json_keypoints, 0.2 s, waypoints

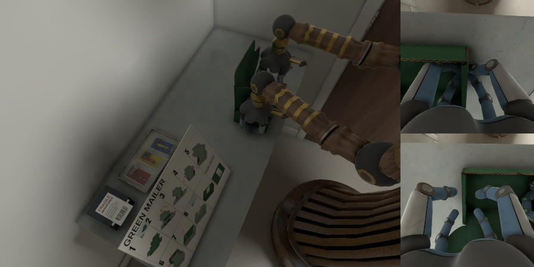R 651 -122 81, 1 0 -100, 44 90 0, 64, tips 0 -46 178, 39 1 177, 1 38 177, -44 -2 178. L 569 84 18, 0 0 -100, -91 42 0, 11, tips 0 10 173, 19 -4 168, 5 -20 168, -9 0 172. Base. Camera 274 614 972, 40 -31 -86, -70 -71 -7
{"right": {"points": [649.2, -122.5, 200.9, 631.9, -160.2, 80.7, 669.1, -84.8, 81.1], "thumb": [0.0, -45.9, 177.7], "index": [38.6, 1.3, 177.2], "middle": [0.8, 37.8, 177.1], "ring": [-44.4, -2.1, 177.6]}, "left": {"points": [568.8, 84.3, 138.1, 555.1, 91.0, 18.1, 583.0, 77.9, 18.1], "thumb": [0.0, 10.3, 173.1], "index": [19.4, -4.3, 168.1], "middle": [4.9, -20.2, 167.6], "ring": [-8.6, 0.3, 172.0]}, "base": [0.0, 0.0, 0.000]}

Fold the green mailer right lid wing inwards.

{"right": {"points": [653.1, -142.0, 236.1, 630.2, -185.7, 114.3, 678.5, -90.0, 118.1], "thumb": [0.0, -54.6, 178.1], "index": [52.8, 0.0, 178.9], "middle": [-0.1, 52.8, 178.7], "ring": [-54.4, -0.1, 178.6]}, "left": {"points": [570.4, 84.9, 130.3, 561.4, 89.8, 10.4, 579.6, 81.4, 10.3], "thumb": [0.0, -4.1, 163.1], "index": [11.2, 0.2, 164.0], "middle": [-0.3, -14.6, 164.7], "ring": [14.8, -0.3, 154.8]}, "base": [0.0, -0.3, -0.001]}
